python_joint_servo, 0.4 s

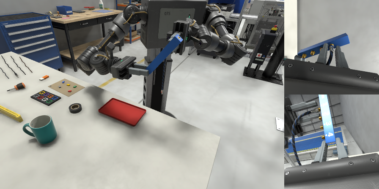R joints 20 46 2 110 -41 13 -116, 585 -295 299, 64 76 9, 77 -64 -4, 24. L joints 70 -6 -67 95 -2 -57 -30, 605 -224 392, 76 -64 -4, 3 -3 100, 21. Torso joints 774. Camera 1089 -442 560, -79 21 -57, 23 97 3
right.servo_j([0.354, 0.806, 0.029, 1.922, -0.719, 0.219, -2.032])
right.gripper.move(0.024)
left.servo_j([1.215, -0.096, -1.166, 1.656, -0.031, -0.995, -0.530])
left.gripper.move(0.021)
torso.move(0.774)

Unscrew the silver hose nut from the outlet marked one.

right.servo_j([0.352, 0.805, 0.031, 1.924, -0.716, 0.217, -2.032])
right.gripper.move(0.000)
left.servo_j([1.511, -0.026, -1.462, 1.656, -0.136, -0.983, -0.915])
